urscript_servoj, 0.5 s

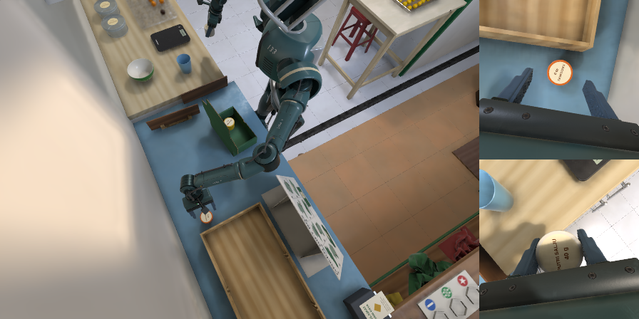R joints 100 104 -104 133 69 -70 42, 350 -421 200, 40 -7 -91, -17 -99 1, 58. L joints 85 58 -102 57 77 -80 106, 503 576 124, -9 34 -94, 97 22 -1, 82. Torso joints 489. Base. Camera 375 763 1129, -6 -37 -93, -98 18 0
servoj([1.7471, 1.8194, -1.8195, 2.3215, 1.2036, -1.2229, 0.7290]) # right
rq_move(122) # right
servoj([1.4883, 1.0073, -1.7874, 0.9993, 1.3391, -1.4041, 1.8505]) # left
rq_move(65) # left
set_torso([0.489])
set_base([0.000, 0.000, 0.0000])

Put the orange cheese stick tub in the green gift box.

servoj([1.7474, 1.8182, -1.8193, 2.3216, 1.2034, -1.2238, 0.7301]) # right
rq_move(135) # right
servoj([1.3823, 0.9589, -1.7728, 0.8768, 1.3524, -1.2996, 1.8064]) # left
set_base([0.000, 0.000, -0.0002])
